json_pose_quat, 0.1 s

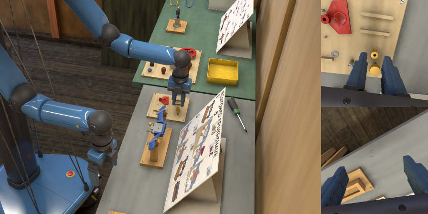R 614 -210 131, 0 0 -100, 0 100 0, 94. L 623 324 62, 1 1 -100, 96 28 1, 27. Base. Camera 1166 -887 1157, -35 68 -65, 87 49 4
{"right": {"position": [0.614, -0.210, 0.131], "rotation": [0.000, 0.000, -1.000, 0.000], "gripper": 0.094}, "left": {"position": [0.623, 0.324, 0.062], "rotation": [0.004, 0.601, 0.799, 0.006], "gripper": 0.027}, "base": [0.000, 0.000, 0.000]}

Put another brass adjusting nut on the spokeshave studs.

{"right": {"position": [0.613, -0.210, 0.132]}, "left": {"position": [0.624, 0.326, 0.061], "rotation": [-0.001, 0.585, 0.811, -0.003], "gripper": 0.028}}
